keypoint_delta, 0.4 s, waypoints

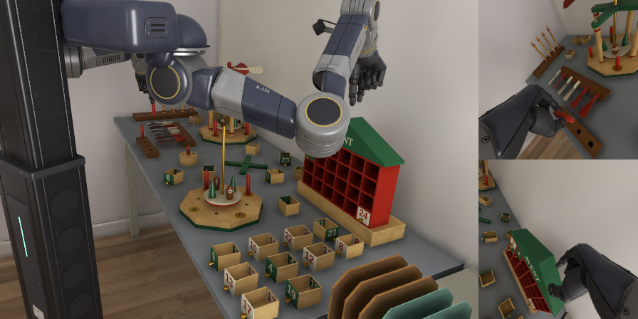R 308 196 952, 0 100 0, 57 0 82, 22, tips 15 21 124, 15 73 126, 7 43 74, -10 40 66, -21 39 59. L -342 349 1514, 8 100 -5, 7 -6 -100, 1, tips 15 -35 124, 16 -58 125, 6 -45 63, -10 -43 56, -22 -42 51. Base. Camera 568, 1 37 93, 100 -4 0

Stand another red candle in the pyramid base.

R500500500497500497502500504t500500500i501500499m500500500r500500500l500500500 L547452432500499499506499490t502484494i503516494m500500500r500500500l501500500 B500500500
